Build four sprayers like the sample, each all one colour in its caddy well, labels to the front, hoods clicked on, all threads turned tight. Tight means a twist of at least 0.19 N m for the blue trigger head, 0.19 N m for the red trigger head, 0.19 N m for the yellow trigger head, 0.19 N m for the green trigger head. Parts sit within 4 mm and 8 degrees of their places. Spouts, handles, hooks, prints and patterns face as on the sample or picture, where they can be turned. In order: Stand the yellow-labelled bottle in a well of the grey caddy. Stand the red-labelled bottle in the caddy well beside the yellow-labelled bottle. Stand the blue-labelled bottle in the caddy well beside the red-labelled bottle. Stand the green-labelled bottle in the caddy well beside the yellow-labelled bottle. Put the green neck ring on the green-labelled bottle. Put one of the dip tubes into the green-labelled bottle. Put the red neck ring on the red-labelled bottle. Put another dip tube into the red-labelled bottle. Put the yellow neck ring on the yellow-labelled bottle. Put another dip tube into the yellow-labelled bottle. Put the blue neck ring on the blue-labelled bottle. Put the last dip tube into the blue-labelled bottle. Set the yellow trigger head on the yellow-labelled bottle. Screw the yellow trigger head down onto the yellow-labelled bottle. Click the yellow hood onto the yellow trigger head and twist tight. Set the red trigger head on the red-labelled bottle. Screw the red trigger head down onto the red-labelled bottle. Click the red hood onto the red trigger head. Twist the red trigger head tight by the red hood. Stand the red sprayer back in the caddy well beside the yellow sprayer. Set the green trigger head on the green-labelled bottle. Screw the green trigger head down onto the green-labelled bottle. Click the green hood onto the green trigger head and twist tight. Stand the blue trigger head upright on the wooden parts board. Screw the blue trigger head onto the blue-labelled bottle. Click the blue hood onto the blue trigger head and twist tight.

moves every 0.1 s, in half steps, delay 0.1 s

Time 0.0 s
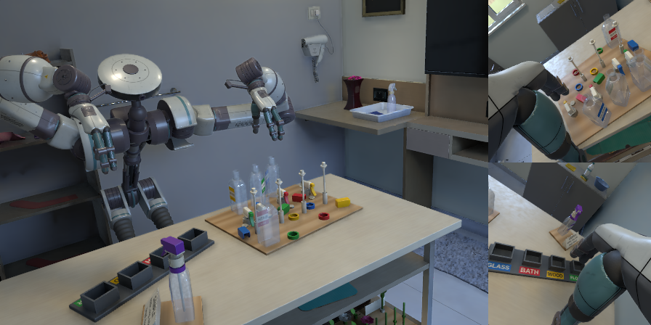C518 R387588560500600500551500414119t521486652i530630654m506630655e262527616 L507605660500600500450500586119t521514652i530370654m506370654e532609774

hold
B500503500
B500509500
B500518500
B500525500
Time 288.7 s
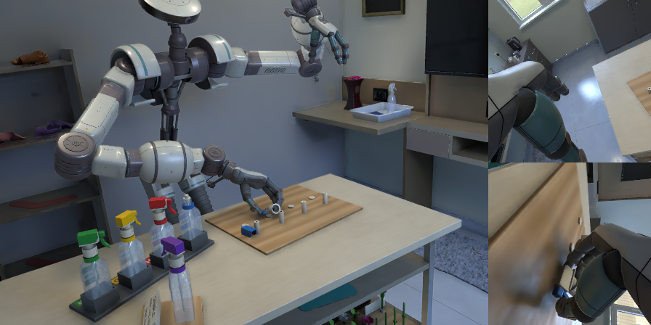C518 R502654597538565434587500549049t522523653i534593654m509592654e359588576 L572546692500600500433500574119t521514652i530370654m506370654e570559803

R502476502502500500500
R502474502504500502500
R502474502506500504500e508470488
R504474502510498508500
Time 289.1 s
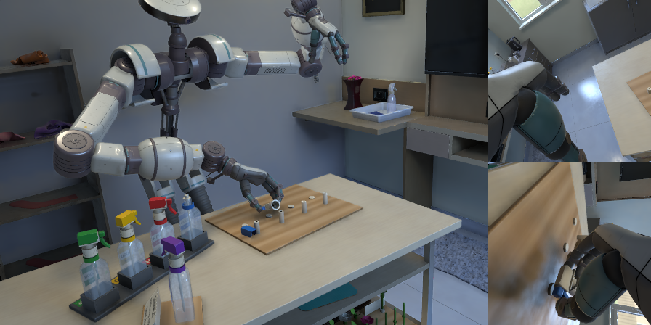C518 R502649598537566435587500549049t522523653i534593654m509592654e359585575 L572546692500600500433500574119t521514652i530370654m506370654e570559803

R506474504516498510500
R506474508522498515500
R508474510526498519500
R510474510529498521500
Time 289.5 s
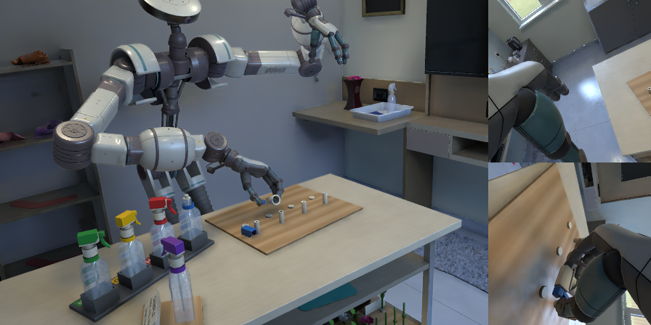C518 R503645599533575442586501550049t522523653i534593654m509592654e362577572 L572546692500600500433500574119t521514652i530370654m506370654e570558803

R512476512533496523500
R514478512537496527500
R514480512539496529500
R516482514543496531500
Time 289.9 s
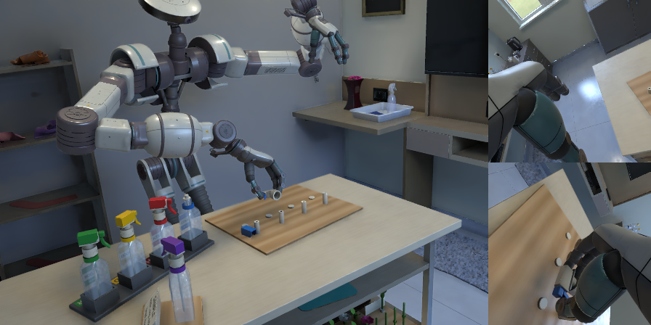C518 R505640602521590462585503553049t521523653i534593654m509592654e370565568 L572546692500600500433500574119t521514652i530370654m506370654e570558803

R516486514545496531500
R518488516547496533500
R518494516547496533500
R518498516547496533500e566520504
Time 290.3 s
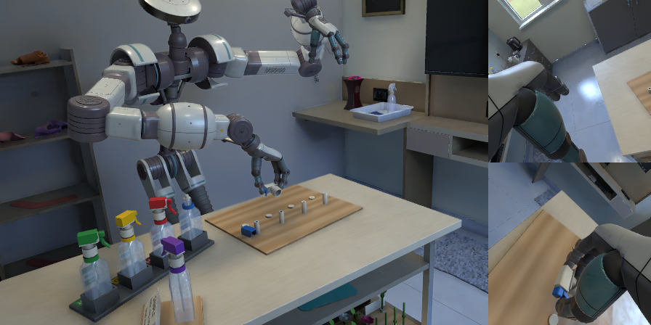C518 R507637607501600492582504557049t521523653i534593654m509592654e381558566 L572546692500600500433500574119t522514652i530370654m506370654e570558803

R518502516549496533500e568530508
R518504516547496533500
R516510518545496533500
R516514518545494533500
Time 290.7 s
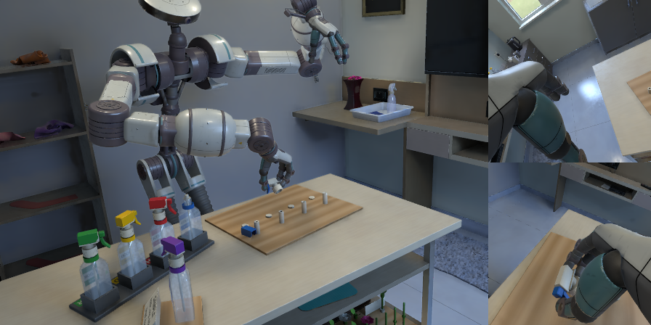C518 R510637612477594525579503561049t521523653i534593654m509592654e395564568 L572546692500600500433500574119t521514652i530370654m506370654e570558803

R514516516543496529500
R514518516539496527500e565544524
R512522516535496527500
R510524514531496525500
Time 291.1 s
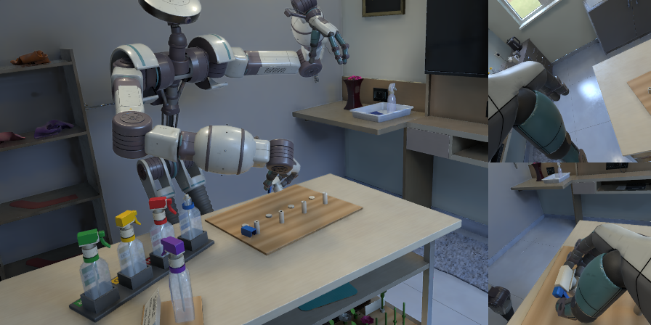C518 R512639616458575551577500564049t521523653i534593654m509592654e409575572 L572546692500600500433500574119t521514652i530370654m506370654e570559803

R508526512527498521500
R508526512524498519500
R506524510520498514500
R504524508516498512500
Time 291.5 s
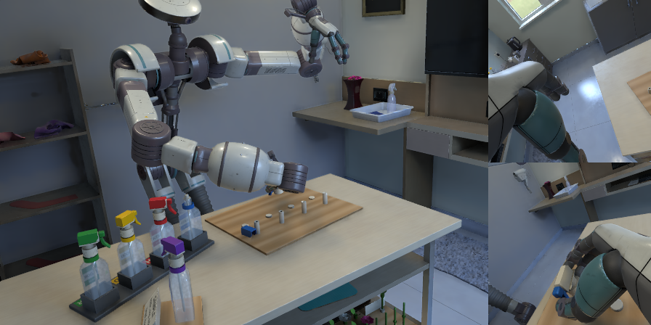C518 R513643620446555564576498565049t521523653i534593654m509592654e419584579 L572546692500600500433500574119t521514652i530370654m506370654e570559802

R502524506510498508500t503523495e526518519
R502522506506498504500e520512514
R502514502e510506508
Re504504502
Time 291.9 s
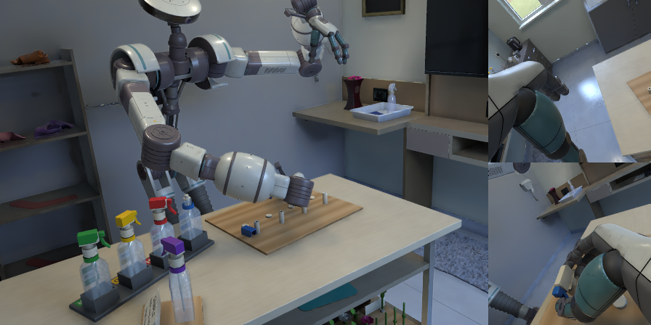C518 R514647621443546568575497566049t522523653i534593654m509592654e424589583 L572546692500600500433500574119t521514652i530370654m506370654e570558803

hold
hold
hold
R500504500
R500510500
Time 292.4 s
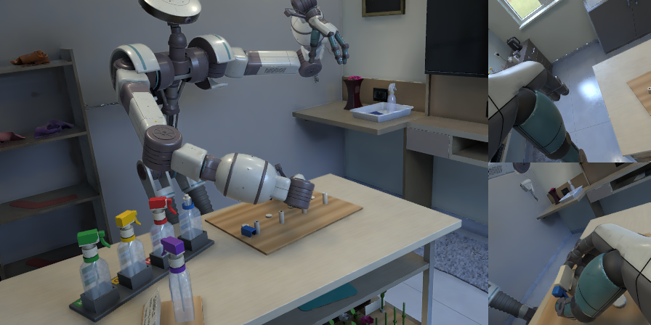C518 R514649621442546568575497566049t522523653i534593654m509591654e425590583 L572546692500600500433500574119t521514652i530370654m506370654e570558803

R500512500
R500512500
R500512500
R498512500
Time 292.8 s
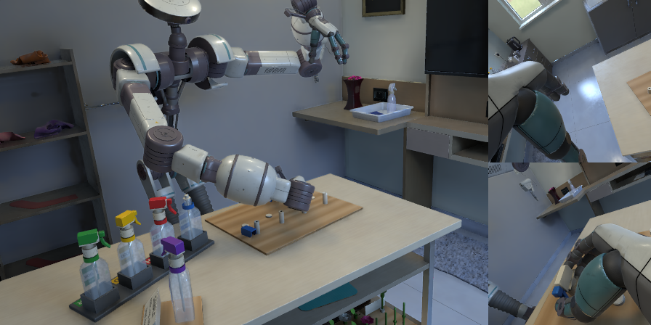C518 R514651621442546568575497566049t522523653i534593654m509591654e425591584 L572546692500600500433500574119t521514652i530370654m506370654e570558803

R500510500
R500500500t500523495i498488498
hold
hold
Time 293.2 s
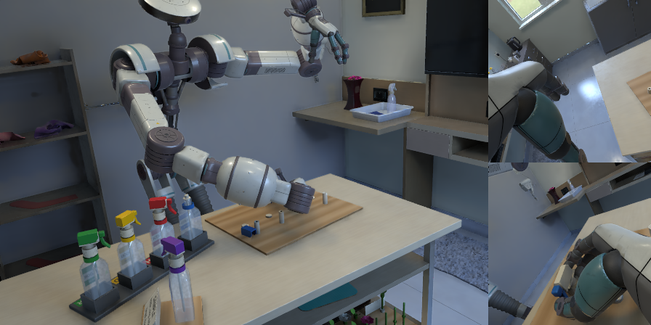C518 R514652621442546568575496566049t523523653i534593654m509591654e426592584 L572546692500600500433500574119t521514652i530370654m506370654e570558803

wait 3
Rt500518497i499490499m500490498
Rt500507499i500496500m500496499
Rt500499500i500501500m500500499
Rm500501500
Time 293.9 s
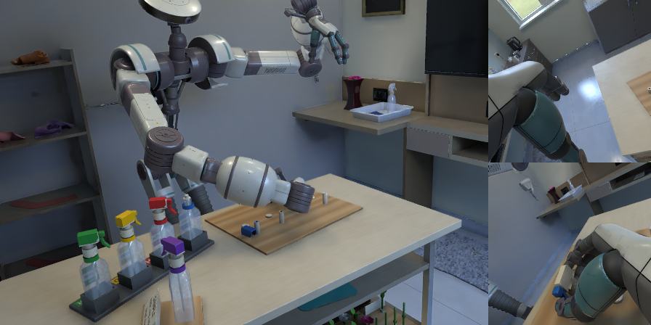C518 R514652621442546568575497566050t522522653i534593655m509592655e426591584 L572546692500600500433500574119t521514652i530370654m506370654e570558803

hold
Rt500499500i500501500m500501500
Rt500498500i500503500m500502500
Rt499494500i500507500m500507500
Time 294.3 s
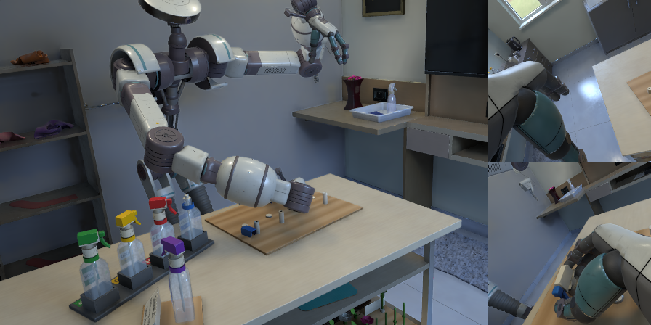C518 R514652621442546568575497566053t523521653i534595654m509594655e426591584 L572546692500600500433500574119t521514652i530370654m506370654e570558803

Rt499491500i500512500m500510500
Rt499494500i500507500m500507500
Ri500502500
Ri500498500
